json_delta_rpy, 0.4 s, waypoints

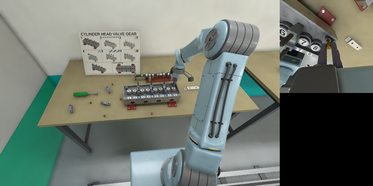R 566 -98 113, 0 0 -100, 76 -65 0, 12. Base. Camera 17 178 672, 64 -5 -76, -8 -100 0

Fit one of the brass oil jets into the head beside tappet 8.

{"arm": {"position": {"x": -0.5, "y": 0.2, "z": -10.3}, "grip": 0.03}, "base": {"forward": 0.0, "left": -0.1, "turn_left": 0.0}}
